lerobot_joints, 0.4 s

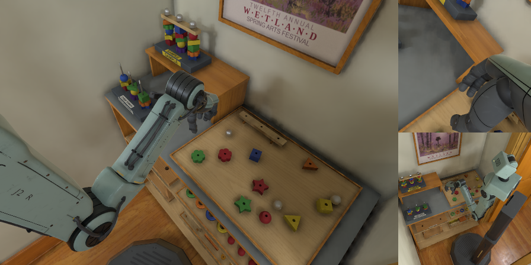R joints 17 -2 123 9 -87 -14, 519 -84 133, -2 0 -100, 100 -2 -2, 48, tips 20 22 148, 31 90 150, 8 90 149, -13 48 80. Torso joints 833. Base. Camera 55 -283 678, 59 25 -76, 39 -92 0
{"j1.pos": 17.5, "j2.pos": -1.8, "j3.pos": 123.4, "j4.pos": 9.4, "j5.pos": -86.9, "j6.pos": -13.7, "grip.pos": 42, "thumb_x.pos": 20.0, "thumb_y.pos": 22.4, "thumb_z.pos": 148.4, "index_x.pos": 31.0, "index_y.pos": 89.9, "index_z.pos": 149.9, "middle_x.pos": 8.0, "middle_y.pos": 90.0, "middle_z.pos": 149.4, "ring_x.pos": -13.3, "ring_y.pos": 48.4, "ring_z.pos": 79.6, "t1.pos": 832.7, "forward.pos": 0.0, "left.pos": 0.0, "turn_left.pos": 0.0}

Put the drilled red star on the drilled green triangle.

{"j1.pos": 33.5, "j2.pos": -1.6, "j3.pos": 119.9, "j4.pos": 17.1, "j5.pos": -86.5, "j6.pos": -26.7, "grip.pos": 42, "thumb_x.pos": 20.0, "thumb_y.pos": 22.5, "thumb_z.pos": 148.4, "index_x.pos": 31.2, "index_y.pos": 89.6, "index_z.pos": 149.9, "middle_x.pos": 8.0, "middle_y.pos": 89.9, "middle_z.pos": 149.4, "ring_x.pos": -13.3, "ring_y.pos": 48.4, "ring_z.pos": 79.7, "t1.pos": 832.7, "forward.pos": 0.2, "left.pos": 0.0, "turn_left.pos": 0.0}
